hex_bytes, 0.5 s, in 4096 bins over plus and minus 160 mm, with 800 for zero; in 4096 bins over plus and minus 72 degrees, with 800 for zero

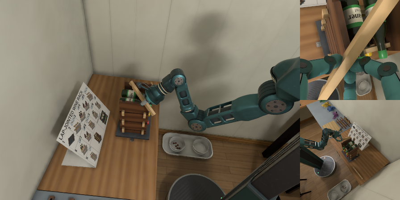R 50 688 675, -30 86 41, 70 -9 70, 6, tips 0 -21 152, 6 3 148, -5 3 149. Base. Camera 1026, 7 71 70, 100 -10 0

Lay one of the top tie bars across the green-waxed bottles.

99AA0586F79D5DDB69CBA800800800800800800800800800800800800
